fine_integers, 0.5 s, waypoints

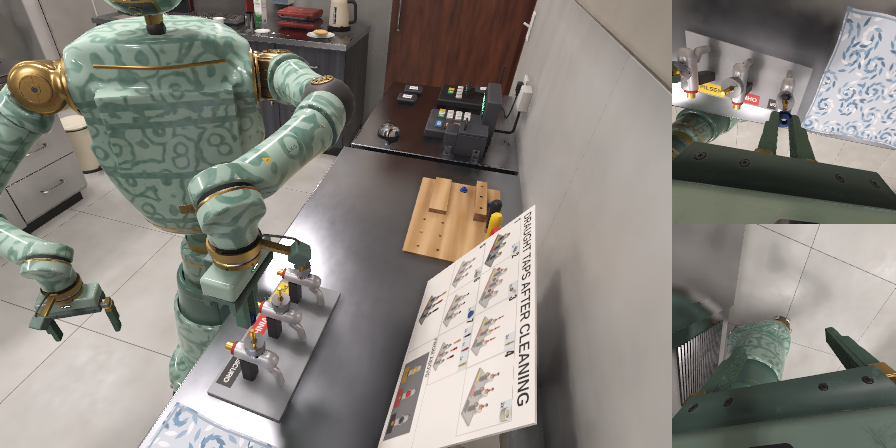R 327 -250 822, 0 0 -100, 0 -100 0, 110. L 586 115 1089, -1 0 -100, 85 -53 0, 15. Base. Camera 987 142 1561, -76 20 -61, 24 97 2
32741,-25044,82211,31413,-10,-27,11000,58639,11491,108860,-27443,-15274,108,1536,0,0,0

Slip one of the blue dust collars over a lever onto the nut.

32719,-24990,82236,31413,-11,-20,11000,58805,11613,108566,-27485,-15278,69,1080,-1,3,0
